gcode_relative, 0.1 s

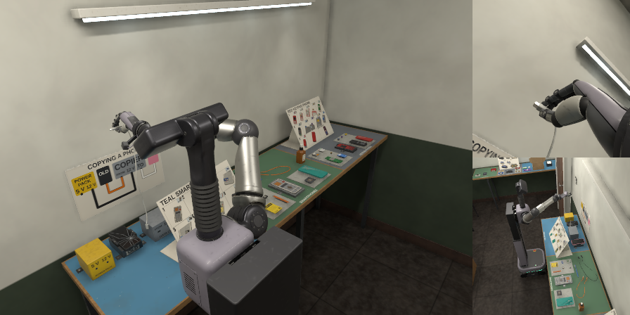R 615 -74 542, 86 16 -48, 49 -9 87, 3, tips 13 29 104, 19 45 106, 6 46 105, -9 37 47. Base. Camera -445 390 917, 63 -64 -44, -73 -69 -5

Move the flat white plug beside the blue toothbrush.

G91 G1 X0.0 Y0.0 Z0.0 A0.0 B0.0 C0.0 S0.0
M100 (base) 0.0 -13.8 0.0
